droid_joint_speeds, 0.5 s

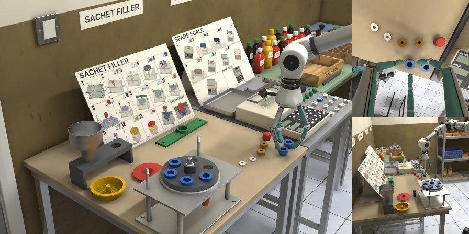R joints 75 107 -101 97 -89 64 -61, 257 -617 41, 0 0 -100, -64 -77 0, 47, tips 0 -30 200, 26 15 200, -26 15 199. Torso joints 428. Base. Camera 371 715 776, 16 -88 -44, -98 -18 -1

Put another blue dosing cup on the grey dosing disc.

[-0.01, -0.02, -0.03, -0.02, 0.00, -0.05, 0.00, 0.75, 0.000, 0.005, 0.000, -0.004, -0.004, 0.000, 0.004, -0.002, 0.000, 0.000, 0.000, 0.000, 0.000]
